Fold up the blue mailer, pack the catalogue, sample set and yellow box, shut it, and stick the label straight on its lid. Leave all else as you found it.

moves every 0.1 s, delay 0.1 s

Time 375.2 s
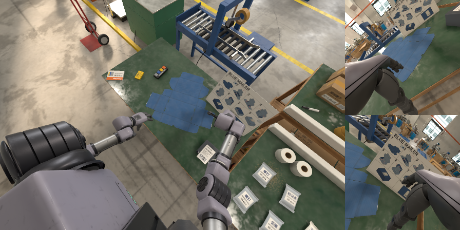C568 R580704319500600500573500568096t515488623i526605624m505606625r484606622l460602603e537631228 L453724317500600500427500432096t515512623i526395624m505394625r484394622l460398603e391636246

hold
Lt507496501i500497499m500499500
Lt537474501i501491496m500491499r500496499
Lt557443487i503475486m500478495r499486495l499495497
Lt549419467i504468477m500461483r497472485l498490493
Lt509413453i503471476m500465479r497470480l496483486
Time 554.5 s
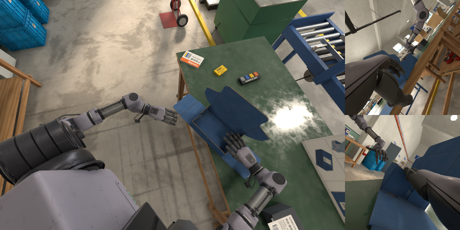C568 R581693271464581546459442570027t548606574i530643597m505653602r480644597l455624583e550647186 L498688310567574494434563541058t515488624i524415625m505415625r486414622l463411609e393633281

R496515496 L498500499l500501500
Rt502499501l501496504 L498500499i500499500
Rl501496504 L497511501500501499500l501503500
Rl501495505 L495533505501501495500
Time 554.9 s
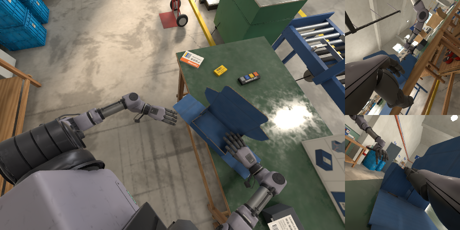C568 R581693271464581546459442570027t549606574i530643597m505653602r480644597l455624583e550647186 L498688311567574493435563541063t515492624i524414625m505414625r486414622l464413609e393633281

Rt503498501l501495505 L495549508501501492500t500499500i500501500m500501500r500501500l500501500
Rl501496504 L495554508501502492500
Rl501495504 L498550511501502493500t500498500r500502500l500501500
Rt503499501l501497502 L506538515501501496500t500499500i500501500m500501500
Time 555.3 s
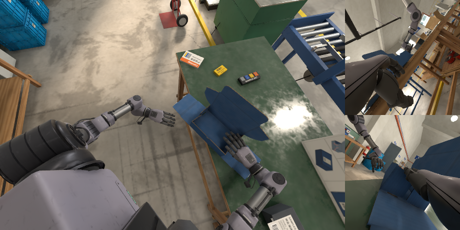C568 R581693271464581547459442570027t549606574i530643597m505653602r480644597l455623584e550647186 L497706314575566493442569543062t515491624i524415625m505415625r486414622l464415609e408642281

Rt502499501l501497502 L514526520501501498500
Rl500498500 L521510523
Rl501498501 L520495522500503502500
Rl500499499 L509482513501506503500
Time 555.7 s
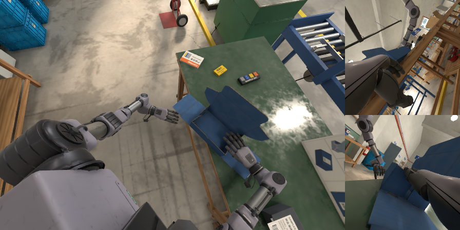C568 R581693271464581546459442570027t549606574i530643597m505653602r480644597l456623585e550647186 L505716323578562492448572545060t515491624i524415625m505416625r486416622l464416609e431644291

Rl500499499 L501472505503508503500
L497468501503509503500
Rt501500500 L501468502502510503500
Rl500499501 L507469506502511503500
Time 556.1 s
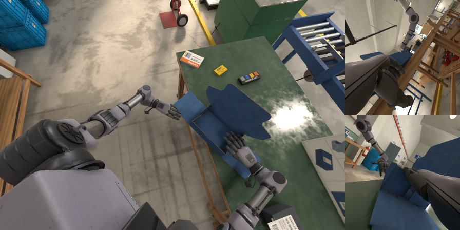C568 R581693271462581545461442571027t549606574i530643597m505653602r480644597l456622583e551646187 L506706326575565486450568553060t515491624i524416625m505416625r486416622l464416609e427643293

Rl500500502 L512470508502512503500r500499499
Rt501499501 L516471508502511503500r500498499
L518473506500508504500
L519473503497505505500
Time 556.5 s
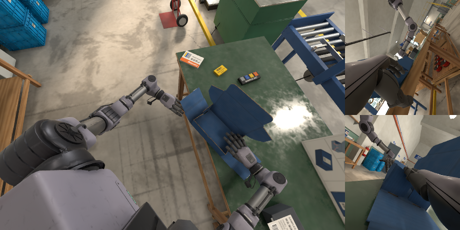C568 R581693271462581545461442571027t550606574i530643597m505653602r480644597l455623583e551646186 L512691328567570476458564565060t515491624i524416625m505416625r486416621l464416609e429641297

L520474499495502506500
Rl500498503 L520475496494501507500
Rt501499501 L521476495493501508500t500501500m500498500l500499500
L521476495492500509500
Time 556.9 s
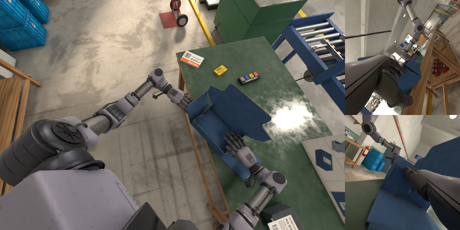C568 R581693271463581545460442571027t549606574i530643597m505653602r480644597l455623583e551646186 L521680328559574468454564561059t515491624i524416625m505418625r486415621l464416609e435641299

Rl501498504 L522476494491500509500m500496500r500500501
Rl501497504 L522478492492500509500m500495500
Rl501496505 L521481490493500508500
Rl501495506 L518489487496501504500m500494501
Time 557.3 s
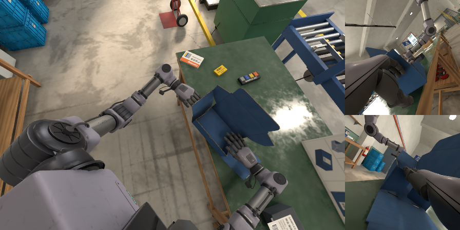C568 R582693270462581546460441571028t551605574i530643597m505653602r480644597l455624583e551646186 L530670325549577458445564554059t515491624i524416625m505418625r486414622l464415609e443641300

L515498485m500493501
Rt499500502 L514506483500501500500m500492501
R492515499l501497504 L513510482501501501500r500501500
R493511499 L512512483504500504500i500496500m500494500
